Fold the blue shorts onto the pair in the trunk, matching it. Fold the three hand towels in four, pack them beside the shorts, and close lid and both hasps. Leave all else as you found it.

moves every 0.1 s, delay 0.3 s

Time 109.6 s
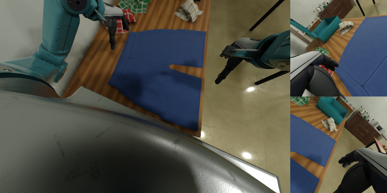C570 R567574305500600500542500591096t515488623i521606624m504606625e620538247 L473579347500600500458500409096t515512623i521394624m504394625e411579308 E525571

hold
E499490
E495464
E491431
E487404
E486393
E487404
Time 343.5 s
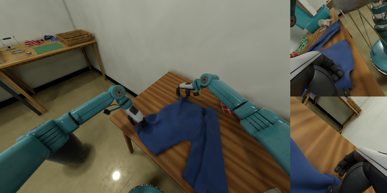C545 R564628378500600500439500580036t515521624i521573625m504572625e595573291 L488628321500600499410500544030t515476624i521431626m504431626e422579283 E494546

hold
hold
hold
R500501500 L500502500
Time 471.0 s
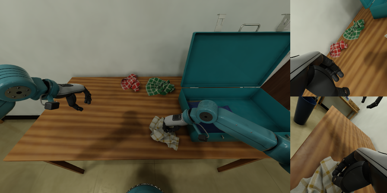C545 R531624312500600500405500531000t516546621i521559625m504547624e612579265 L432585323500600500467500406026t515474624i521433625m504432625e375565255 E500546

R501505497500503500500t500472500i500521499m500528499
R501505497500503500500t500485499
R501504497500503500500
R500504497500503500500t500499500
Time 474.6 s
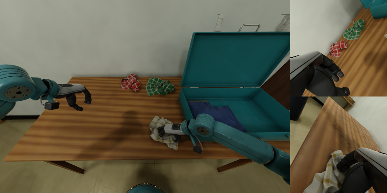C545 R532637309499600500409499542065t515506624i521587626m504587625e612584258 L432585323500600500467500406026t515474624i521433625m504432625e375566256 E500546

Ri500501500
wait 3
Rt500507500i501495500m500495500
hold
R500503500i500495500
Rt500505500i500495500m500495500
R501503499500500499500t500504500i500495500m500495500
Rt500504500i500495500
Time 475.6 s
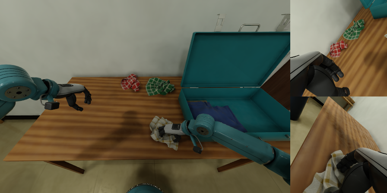C545 R532638309499600500409499542058t515511624i521585625m504584625e612584258 L432585323500600500467500406026t515474624i521433625m504432625e375566256 E500546

Rt500504500i500495500m500495500
Ri500495500
R501503500t500503500i500495500m500496500
Rt500503500i500495500m500496500
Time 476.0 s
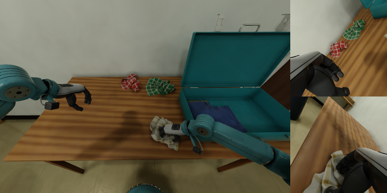C545 R532638309499600501409499542049t515516624i521581625m504580625e612584258 L432585323500600500467500406026t515474624i521433625m504432625e375566256 E500546

Rt500503500i500495500m500496500
R502504500t500503500m500496500
Rt500503500i500496500m500496500
Rt500503500i500496500m500496500
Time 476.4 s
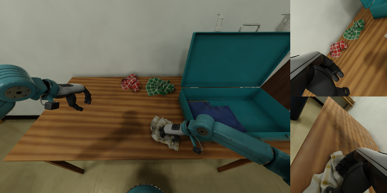C545 R532638309499600501409499542042t515519624i521577625m504575625e612584258 L432585323500600500467500406026t515474624i521433625m504432625e375566256 E500546

Rt500503500i500496500m500496500
Rt500503500i500496500m500496500
Rt500503500i500496500m500496500
Rt500503500i500496500m500496500
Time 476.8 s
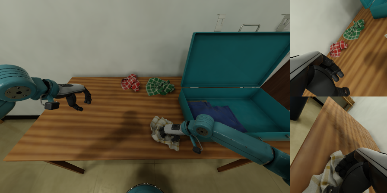C545 R532638309499600501409499542035t515522624i521573625m504571625e612584258 L432585323500600500467500406026t515474624i521433625m504432625e375566256 E500546

Rt500504500i500496500m500496500
Ri500496500m500496500
Rt500504500i500495500m500496500
Rt500504500m500496500
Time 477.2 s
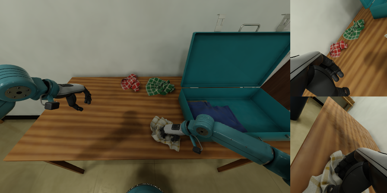C545 R532638309499600501409499542029t515525624i521570625m504567625e612584258 L432585323500600500467500406026t515474624i521433625m504432625e375566256 E500546

Rt500504500i500495500m500496500
Rt500505500i500495500m500495500
R501503499t500505500i500494500m500495500
Rt500506500i500494500m500495500
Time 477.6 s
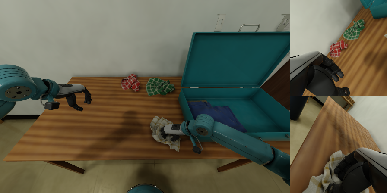C545 R532638309499600501409499542022t515528624i521566625m504563625e612584258 L432585323500600500467500406026t515474624i521433625m504432625e375566256 E500546

Rt500507500i500493500m500495500
Rt500503499i500492499m500494499
R502503500i500498499m500494499
Rt501502499m500493499
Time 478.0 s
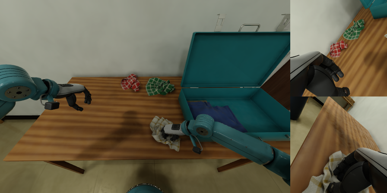C545 R532638309500600501409499542017t515529625i521563626m504560626e612584258 L432585323500600500467500406026t515474624i521433625m504432625e375566256 E500546

hold
R501503500m500494500
Rt501504499i500499500m500499499
Rt501508498i500497499m501498499
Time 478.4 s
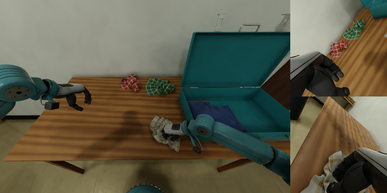C545 R532638309500600500409500542011t514530625i521559625m504555626e612584258 L432585323500600500467500406026t515474624i521433625m504432625e375566256 E500546

Rt501513497i500494498m501497498
hold
hold
R501503499
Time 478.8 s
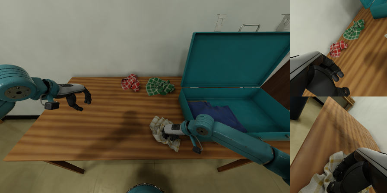C545 R532638309500600501409500542008t515532624i521558625m504552625e612584258 L432585323500600500467500406026t515474624i521433625m504432625e375566256 E500546

hold
R500503500i500496499
hold
hold
Rt501509497m500496499
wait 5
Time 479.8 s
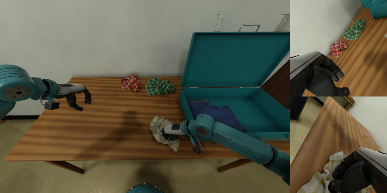C545 R532638309500600501409500542003t515535624i521555624m504551625e612584258 L432585323500600500467500406026t515474624i521433625m504432625e375566256 E500546

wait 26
R501504499
hold
R501503499
hold
hold
hold
R500499500
R500497500
R500493501
R499489501
R498487501
R498487501
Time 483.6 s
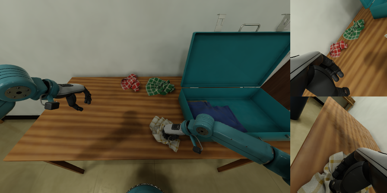C545 R532637309500600500409500542001t515536624i521554624m504551625e612584258 L432585323500600500467500406026t515474624i521433625m504432625e375565255 E500546

R499487502
R498487502
R498487501
R498487501
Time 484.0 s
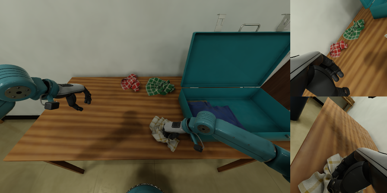C545 R532633309500600500409500542001t515537623i521554624m504551625e612583259 L432585323500600500467500406026t515474624i521433625m504432625e375565255 E500546

R499487501
R499487501
R499487501499500500500
R498488501
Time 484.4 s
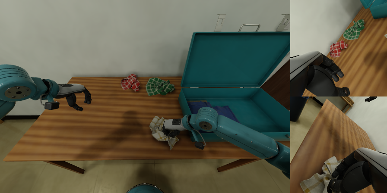C545 R531627310500600500409500542001t515537623i521554624m504551625e613581261 L432585323500600500467500406026t515474624i521433625m504432625e375565255 E500546

R498488502
R499490501
R499492501
R499494501
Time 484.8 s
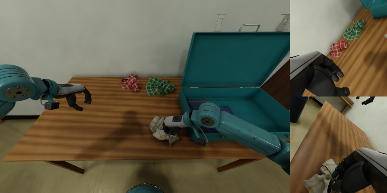C545 R530622310500600500409500542001t515537623i521554624m504551625e613580263 L432585323500600500467500406026t515474624i521433625m504432625e375565255 E500546

R499497500500499500500
hold
hold
hold
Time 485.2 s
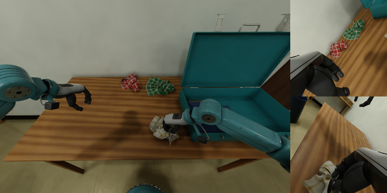C545 R530618311500600500409500542001t515537623i521554624m504551625e612579264 L432585323500600500467500406026t515474624i521433625m504432625e375565255 E500546

hold
R499493501500501501500
R497484503501502501500
R496475505501502502500
R494470507501503502500
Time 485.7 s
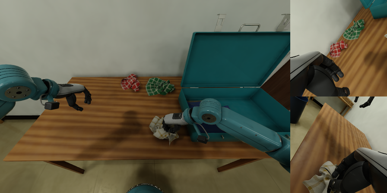C545 R530618311500600500409500541001t515537623i521554624m504551625e612579265 L432585323500600500467500406026t515474624i521433625m504432625e375565255 E500546

R493468508501503503500
R493467508502503503500
R493467509502503503500
R493468510501503502500
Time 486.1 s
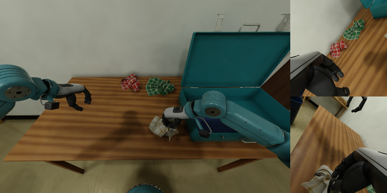C545 R528607313497600501410497545001t515537623i521554624m504551625e612577268 L432585323500600500467500406026t515474624i521433625m504432625e375565255 E500546

R493469510501503503500
R492469511502503503500
R492469511502504503500
R492469512502504503500
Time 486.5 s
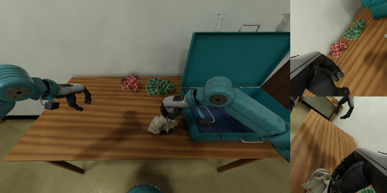C545 R524593317493600504413493548000t515537623i521554624m504551625e609574274 L432585323500600500467500406026t515474624i521433625m504432625e375565255 E500546

R493469512503504504500
R493469513503504504500
R492470514503505504500
R491471515502505504500
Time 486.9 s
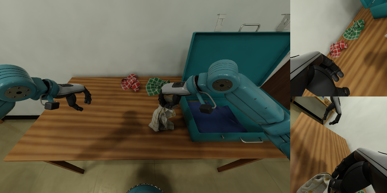C545 R521580322489599507416487552000t515537623i521554624m504551625e606570280 L432585323500600500467500406026t515474624i521433625m504432625e375565255 E500546

R492471515502504503500
R492472515503504503500
R492474514503504503500
R493478513502503503500
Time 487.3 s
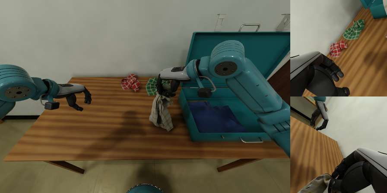C545 R517567328484598511420481557000t515537623i521554624m504551625e601565286 L432585323500600500467500406026t515474624i521433625m504432625e375565256 E500546

R495483510502503503500
R496488508
R498493504
hold
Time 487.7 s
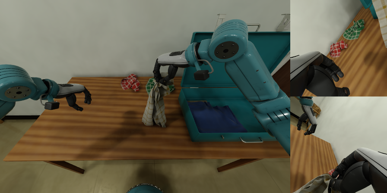C545 R514557334481597515424476561000t515537623i521554624m504551625e596560292 L432585323500600500467500406026t515474624i521433625m504432625e375565256 E500546

hold
hold
hold
hold
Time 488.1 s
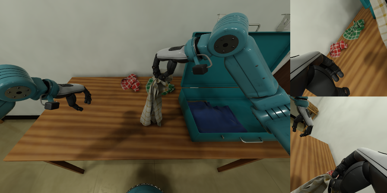C545 R513555335480597516425474561000t515537623i521554624m504551625e595559293 L432585323500600500467500406026t515474624i521433625m504432625e375565255 E500546

hold
hold
hold
R500497500 L503502501499500496500t500502500i500499500m500499500
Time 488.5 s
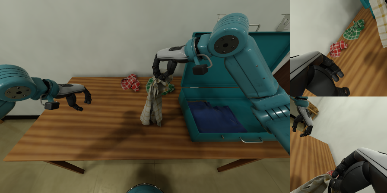C545 R513555335480597517425474561000t515537623i521554624m504551625e595559293 L432585323500600500467500406026t515474624i521433625m504432625e375565255 E500546

R500493500 L506504503497500492500t500507500i500493500m500493500
R500489500 L509507505496500488500t500513500i500487500m500488500
R500487500 L511509505495499485500t500515500i500485500m500485500
R500487500 L512510505495499483500i500489500
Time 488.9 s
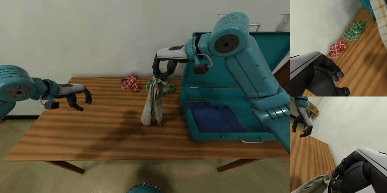C545 R514554335480597517425474561000t515537623i521554624m504551625e595559293 L433585323504600499467500406027t515474624i521432625m504432625e375566255 E500546

R500486500 L513510506495499483500
R500486500 L513511506494500483500
R500486500 L513511506494500483500
R500487500 L513511506495499483500
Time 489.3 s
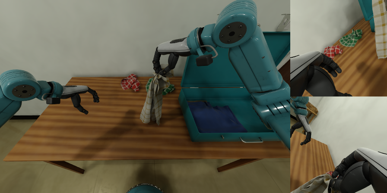C545 R514549335480597517425474561000t515537623i521554624m504551625e594556295 L439589325525596492468500405057t515489624i521417625m504417625e376570254 E500546

R500486500 L513511506495499483500
R500486500 L513511505495499483500
R500487500 L513511505494499483500
R499487500 L513511506494500483500
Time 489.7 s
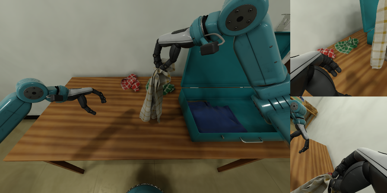C545 R514543335480597517425474561000t515537623i521554624m504551625e593552296 L445593328548586485469500405059t515490624i521416625m504416625e380576253 E500546

R500486500 L514511506495500483500
R500486500 L514512505495499483500
R500486500 L514512505495499484500
R500487500 L512511505495500485500
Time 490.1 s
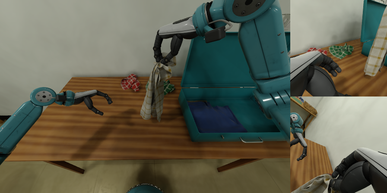C545 R513537335480597517425474561000t515537623i521554624m504551625e591548298 L452597330568570478469500405059t515490624i521416625m504416625e385583253 E500546

R500490500 L511510504495500487500
R500492500 L509507503496499490500
R500494500 L507505502498499493500
L503503502499500496500
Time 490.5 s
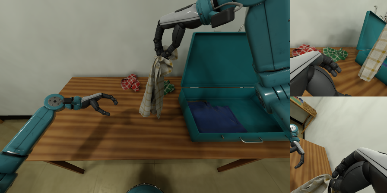C545 R513532335480597517425474561000t515537623i521554624m504551625e590544299 L458601332582551474470500405059t515490624i521416625m504416625e392591253 E500546

R500499500 L501501501
hold
hold
hold
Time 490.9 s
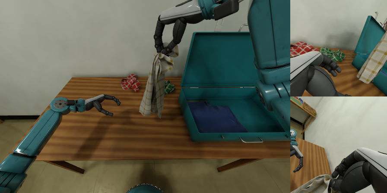C545 R513530335480597516425474561000t515537623i521554624m504551625e589542299 L460603333586542473470500405059t515490624i521416625m504416625e396594253 E500546

hold
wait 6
L504500502500501499500t500493500i500505500m500505500
L509500505499502498500i500511500m500511500
L514501507498504497500i500511500m500511500
